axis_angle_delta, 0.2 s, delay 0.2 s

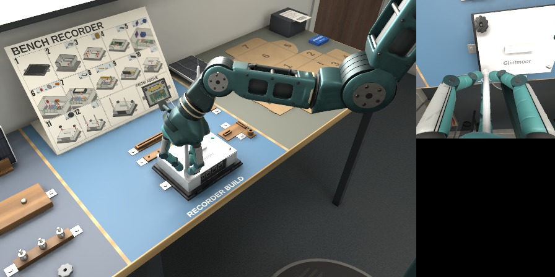R 396 274 889, 0 0 -100, -57 -82 0, 15, tips 0 -16 152, 14 8 152, -14 8 153. Base. Camera -83 643 1486, 56 -51 -65, -67 -74 1

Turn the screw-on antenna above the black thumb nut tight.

position: 0.0 -0.1 0.2; rotation: -0.01 0.00 1.00 40.6; gripper: 1.7; thumb: 0.0 -0.1 0.0; index: 0.0 0.0 0.0; middle: 0.0 0.0 0.0
base: 0.0 0.0 0.0
